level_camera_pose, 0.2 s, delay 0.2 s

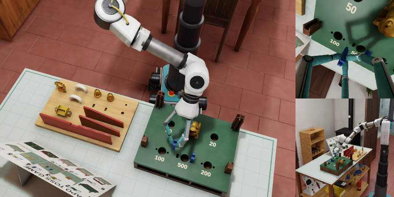R 132 1077 466, -17 89 -43, 94 2 -33, 7, tips 0 -15 199, 6 5 197, -5 5 197. Base. Camera 1241, 2 85 53, 100 -2 0
R533769366483589457594502467007t500500500i500500500m500500500 B500500500

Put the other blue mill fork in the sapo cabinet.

R538779363484588456594501467000t500519493i498488497m501488497
